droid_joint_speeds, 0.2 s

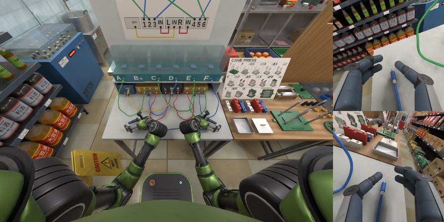R joints -20 -9 124 -52 -85 142, 434 -315 877, 0 -94 -35, -91 -15 39, 26, tips 0 -22 145, 12 21 147, -12 21 146. L joints -33 -6 120 -57 -91 148, 436 238 876, 7 94 -34, 90 -20 -38, 26, tips 0 23 146, 12 -21 146, -12 -21 146. Torso joints 508. Base. Head 0 55. Camera 104 0 1503, 57 0 -82, 0 -100 0

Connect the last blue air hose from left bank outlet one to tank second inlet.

[-0.01, -0.01, -0.04, -0.01, 0.02, 0.05, 0.81, 0.000, 0.013, 0.003, 0.000, -0.013, 0.000, 0.000, -0.014, 0.001, -0.01, -0.01, -0.04, 0.00, 0.02, 0.05, 0.79, 0.000, 0.000, 0.000, 0.000, 0.000, 0.000, 0.000, 0.000, 0.000, 0.000, 0.000, 0.000, 0.00, 0.00, 0.00]
